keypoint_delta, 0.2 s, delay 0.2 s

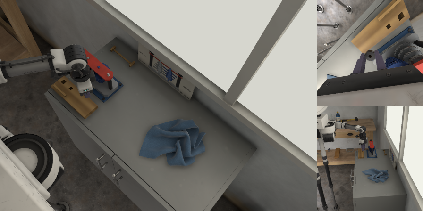R -206 981 529, 0 100 1, -36 -1 93, 27. Base. Camera 1081, 7 90 44, 100 -7 0

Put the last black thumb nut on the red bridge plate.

R523473517497499527506500470
